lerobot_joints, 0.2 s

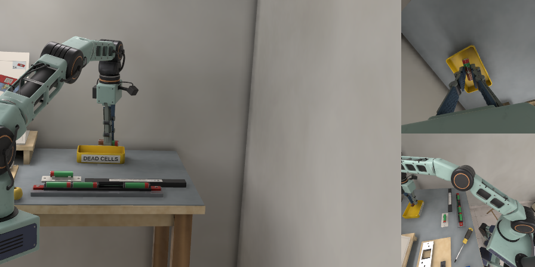R joints -14 59 14 37 -11 79 84, 697 227 77, 8 5 -100, -88 -47 -10, 17. Torso joints 223. Base. Camera -875 -1145 566, 82 53 -22, 56 -83 6
{"j1.pos": -14.0, "j2.pos": 59.2, "j3.pos": 13.9, "j4.pos": 36.6, "j5.pos": -11.1, "j6.pos": 79.4, "j7.pos": 84.2, "grip.pos": 12, "t1.pos": 222.6, "forward.pos": 0.0, "left.pos": 0.0, "turn_left.pos": 0.0}

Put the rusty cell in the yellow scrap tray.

{"j1.pos": -14.0, "j2.pos": 59.4, "j3.pos": 13.9, "j4.pos": 36.7, "j5.pos": -11.1, "j6.pos": 79.3, "j7.pos": 84.2, "grip.pos": 0, "t1.pos": 222.6, "forward.pos": -0.2, "left.pos": 0.1, "turn_left.pos": 0.0}
